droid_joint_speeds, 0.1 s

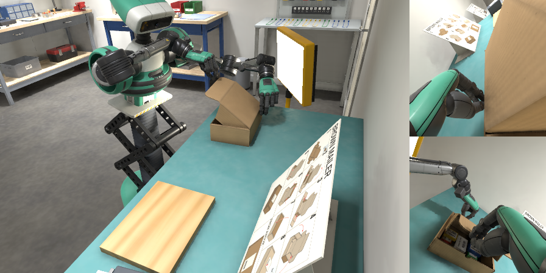R joints 122 31 -85 135 55 -88 91, 417 40 200, 36 11 -93, 90 25 37, 0, tips 15 41 124, 23 50 125, 6 50 125, -10 41 60, -22 40 55. L joints 70 35 -44 84 80 -66 -25, 630 92 69, 11 -18 -98, -52 83 -21, 0, tips 15 -40 125, 24 -51 126, 6 -51 126, -10 -40 66, -22 -39 60. Torso joints 189. Base. Camera 1082 -893 616, -52 67 -53, 81 59 -5

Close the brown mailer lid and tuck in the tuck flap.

[-0.02, -0.03, -0.03, -0.02, -0.04, 0.01, 0.01, 1.00, 0.000, 0.000, 0.000, 0.000, 0.000, 0.000, 0.000, 0.000, 0.000, 0.000, 0.000, 0.000, 0.000, 0.000, 0.000, -0.04, 0.05, 0.01, 0.11, -0.02, 0.01, 0.06, 1.00, 0.010, -0.118, -0.058, -0.010, 0.053, -0.030, -0.010, 0.053, -0.029, 0.000, -0.003, -0.029, 0.010, 0.000, -0.020, 0.000, 0.000, 0.000, 0.00]
